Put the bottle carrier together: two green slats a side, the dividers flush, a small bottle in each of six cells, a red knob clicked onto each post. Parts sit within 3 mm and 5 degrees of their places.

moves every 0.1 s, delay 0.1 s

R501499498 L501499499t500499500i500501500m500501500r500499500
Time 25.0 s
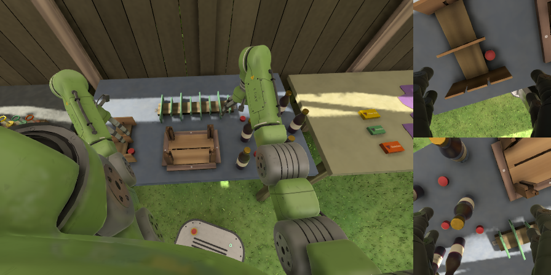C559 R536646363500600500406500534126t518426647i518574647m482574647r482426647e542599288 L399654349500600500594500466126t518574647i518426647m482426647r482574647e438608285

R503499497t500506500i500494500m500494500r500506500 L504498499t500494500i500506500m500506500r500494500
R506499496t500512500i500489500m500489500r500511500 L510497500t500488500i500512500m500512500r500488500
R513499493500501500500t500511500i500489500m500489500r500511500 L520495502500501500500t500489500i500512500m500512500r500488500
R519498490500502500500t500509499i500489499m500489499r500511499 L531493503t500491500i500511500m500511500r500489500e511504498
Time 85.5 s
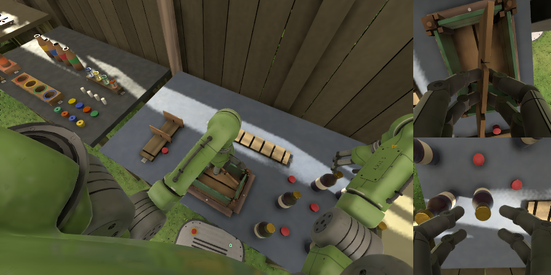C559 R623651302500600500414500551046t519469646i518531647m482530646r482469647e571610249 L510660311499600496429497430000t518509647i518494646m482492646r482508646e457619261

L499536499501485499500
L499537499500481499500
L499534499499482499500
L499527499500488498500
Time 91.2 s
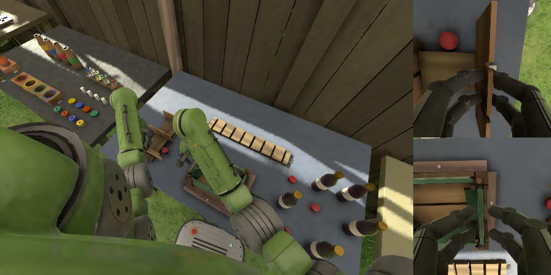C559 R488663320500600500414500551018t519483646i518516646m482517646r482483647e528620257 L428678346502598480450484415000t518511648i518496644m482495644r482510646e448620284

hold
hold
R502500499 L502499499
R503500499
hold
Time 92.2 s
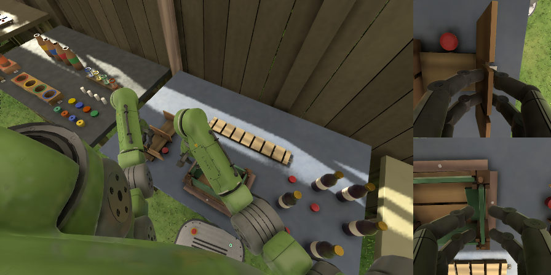C559 R488663320500600500414500551018t519483646i518516646m482517646r482483647e528620257 L428678346501598480450484415000t518511648i518496644m482495644r482511647e448620284

R506514507496499502500 L501501501498501501500
R506517507496499502500 L501501501498501501500
R504517504 L501502500497501501500
R502514500t500502500i500498500m500498500r500503500 L501501499497501501500
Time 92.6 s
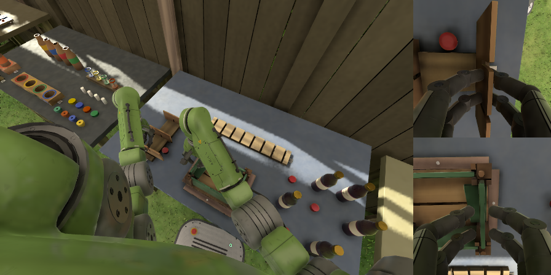C559 R490669323497600494414501551018t519483646i518516646m482517646r482483647e529622260 L428679346500597477450480416000t518511648i518496644m482495644r482511647e448620286

R500511497t500505500i500496500m500495500r500505500 L501501499
R500509497i500495500 L501501498500500501500
R500506498t500505500i500495500m500495500r500505500 L501501499
Rt500505500i500495500m500495500r500505500 L500501499
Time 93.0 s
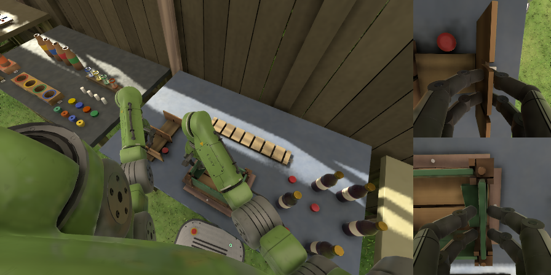C559 R490674322497600494414500551010t519487646i518513646m482513647r482487647e529624259 L429680346498597475450478417000t518511648i518496644m482495644r482511647e448620287

Rt500505500i500495500m500495500r500505500 L500502499
Rt499500500i500499500m500499500r500501500 L501502499
Rt500508496i500487494m500487494r500513494 L501502499
Rt500517491i500475486m500475486r500525486 L501501499
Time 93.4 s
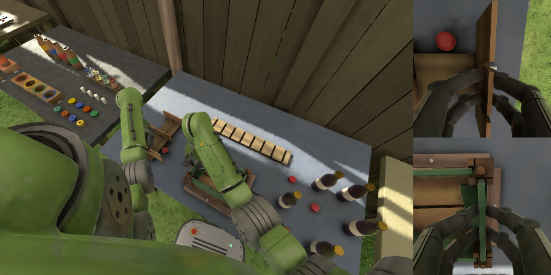C559 R490674323497600494414500551006t518489647i518511647m482511647r482489647e529624259 L429681346498597475450478417000t518511648i518496644m482495644r482511647e448621287

Rt500523487i500467479m500468479r500533479
Ri500469480m500469480
Rt500521488i500469481m500469481r500531481
L500499499
L500500499
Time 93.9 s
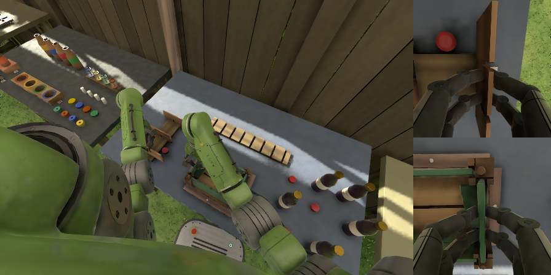C559 R490674323497600494414500551002t519492646i518509646m482509646r482491646e529624259 L429681346498597475450478417000t518511648i518496644m482495644r482511647e448621287

R500498498501500499500 L500502499
R500496498503500498500 L501504499
R499494498504500496500 L501505499
R499492497503500496500 L501504498t500481491i500522487m500525484r500474486
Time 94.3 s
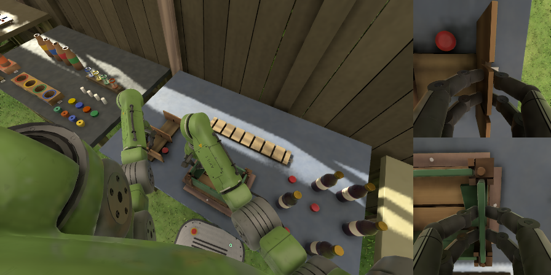C559 R490673322499600497414501551002t519492646i518509646m482509646r482491646e529624258 L428683346498597475450478417000t518511648i518496644m482495644r482511647e448621287

R499485497 Lt500493498i500508497m500509496r500491497
R501477498501500499500 Lt500501500i500499500m500499500r500501500
R502471498 Lt500501500
R506470496 Lt500501499i500498500m500498500r500501499
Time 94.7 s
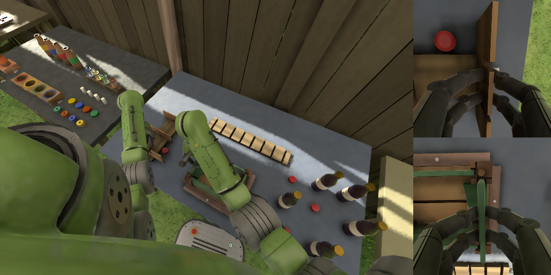C559 R490665322502600499414502551002t519492646i518509646m482509646r482491646e528620258 L429684346498597475450478417003t518514649i518495644m482494645r482513647e448622287

R520477488 Lt500501499i500498500m500498500r500501499
R535487479e522493477 Lt500505498i500494500m500494500r500505499e500501501
R545495473e527495468 Lt500510499i500484502m500486501r500510500e500502501
R548498472 L501497499t500513499i500480502m500482501r500514500
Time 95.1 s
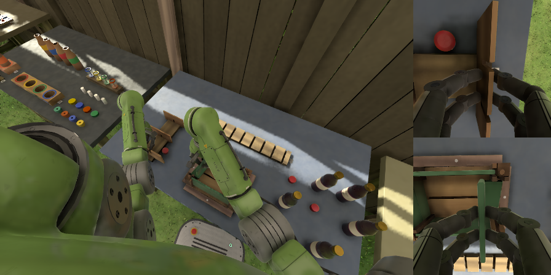C559 R502660315502600500414502551002t519492646i518509646m482509646r482491646e535619249 L429685346498597475450478417014t518519647i518489644m482488645r482517646e448624287

R548501472 L501492499t500515500i500478502m500479501r500517500
R547501473 L500483499t500513500i500483501m500482501r500515500
R546501473 L500474499r500510500
R543500475 L501467499500501500500i500494500
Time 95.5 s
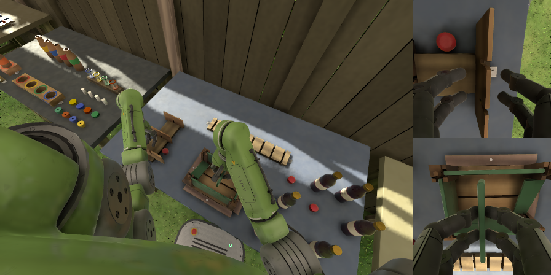C559 R520660304502600500414502551002t519492646i518509646m482509646r482491646e544620235 L428680347498597475450478416052t518535647i518467647m482466647r482534647e448621287

R534500480 L507460497500505499500
R523500486 L514459495501509499500
R512501493 L522471493502514499500
L527487492502517498500
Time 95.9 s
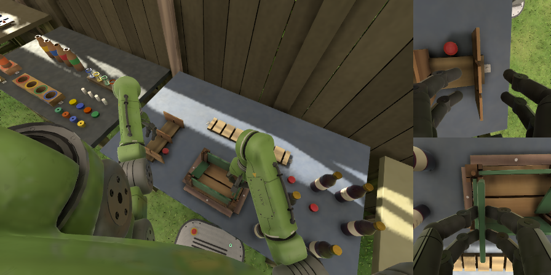C559 R530660298502600500414502551002t519492646i518509646m482509646r482491646e547619227 L433665345496597478440480423056t518536647i518464646m482464647r482536647e450613284

L529497491501519498500
L529500491501519497500
L529500491501519497500
L529499491501519497500
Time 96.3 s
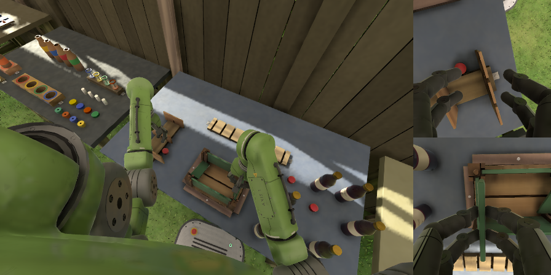C559 R530660298503600499414503551002t519492646i518509646m482509646r482491646e547619227 L445664342494598481421484441056t518536647i518464646m482464647r482536647e454615278

R500499498 L529499491502519497500
L529500491502519497500
L529500491501519497500
R500500499 L529499491500519497500
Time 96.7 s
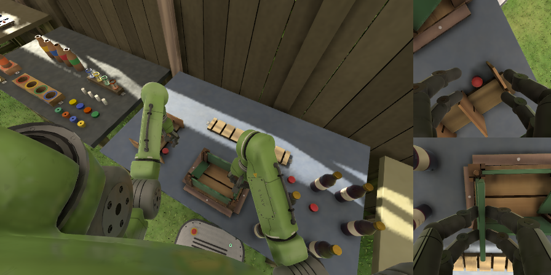C559 R530660298503600499414503551002t519492646i518509646m482509646r482491646e547619227 L457664339493599485407488465056t518536647i518464646m482464647r482536647e456616272

L528499491500519496500
L528500491500519496500
L528500491500519496500
L529499491500519497500
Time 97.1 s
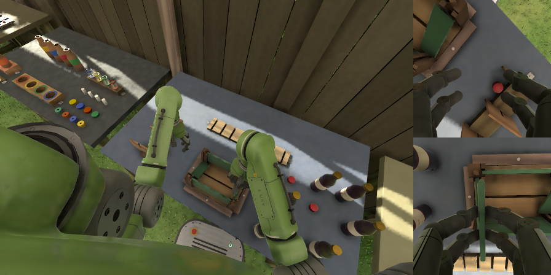C559 R530660298503600499414503551002t519492646i518509646m482509646r482491646e547619227 L469664335493599487401492492056t518536647i518464646m482464647r482536647e457617269

Rm500470482 L529499492500519497500e503506497
L529499492500519496500
L528499492500518496500
L528499491499519497500
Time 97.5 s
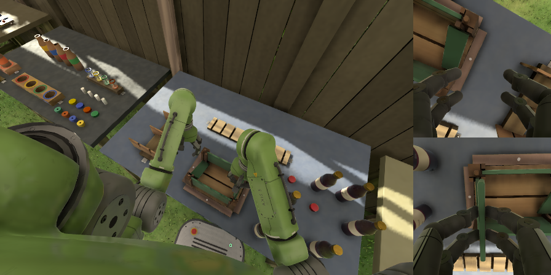C559 R530659298503600499414503551002t519492646i518509646m482509646r482491646e547619227 L480663332494599489402497519056t518536647i518464646m482464647r482536647e458618268

L528500491499519497500
L527501491498518497500
L522508489494515498500
L515517486490512500500
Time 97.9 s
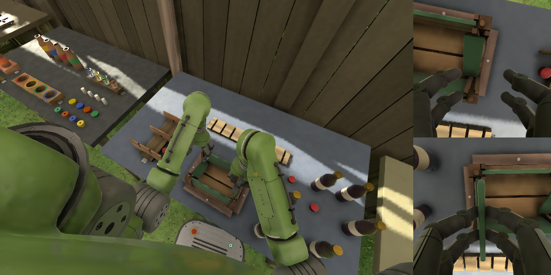C559 R530659298503600499414503551002t519492646i518509646m482509646r482491646e547619227 L491664328494599486410501543056t518536647i518464646m482464647r482536647e460618270

L506524485487507502500
L499526486486503504500
Re500501500 L497521489488500504500e505492511
Re500502500 L497514492492499502500e503493508
